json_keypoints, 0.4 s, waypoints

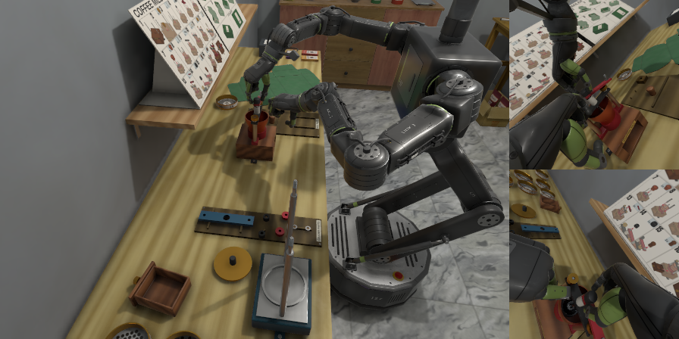R 580 -1 223, 0 1 -100, 82 58 1, 16, tips 15 26 124, 15 69 125, 7 44 64, -10 43 56, -22 41 52. L 495 50 179, 29 -17 -94, -81 47 -34, 32, tips 15 -14 108, 16 -79 109, 6 -44 74, -10 -40 66, -22 -39 60. Base. Camera 442 980 760, 11 -74 -66, -99 -15 0
{"right": {"points": [580.2, -2.7, 342.6, 565.5, -11.4, 222.5, 595.1, 9.5, 222.8], "thumb": [15.3, 25.6, 123.9], "index": [15.0, 69.2, 125.1], "middle": [6.9, 44.3, 64.3], "ring": [-9.8, 42.6, 56.5], "little": [-22.0, 41.4, 51.8]}, "left": {"points": [459.7, 71.3, 292.3, 473.5, 62.7, 170.6, 516.1, 38.2, 188.4], "thumb": [15.3, -14.0, 108.0], "index": [15.8, -78.8, 108.6], "middle": [6.4, -43.8, 74.0], "ring": [-10.1, -40.4, 65.7], "little": [-21.5, -39.5, 59.8]}, "base": [0.0, 0.0, 0.000]}

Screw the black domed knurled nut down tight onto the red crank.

{"right": {"points": [584.1, 2.9, 342.5, 564.5, -8.6, 223.1, 595.5, 13.3, 222.0], "thumb": [15.2, 23.3, 123.9], "index": [15.0, 70.5, 125.1], "middle": [5.9, 43.3, 73.1], "ring": [-9.8, 39.0, 63.7], "little": [-21.1, 38.6, 58.0]}, "left": {"points": [459.6, 71.4, 292.3, 473.3, 62.8, 170.6, 516.1, 38.2, 188.4], "thumb": [15.3, -13.9, 108.0], "index": [15.8, -79.0, 108.7], "middle": [6.4, -43.8, 74.1], "ring": [-10.2, -40.6, 65.3], "little": [-21.3, -39.5, 59.9]}, "base": [0.1, 0.0, 0.000]}
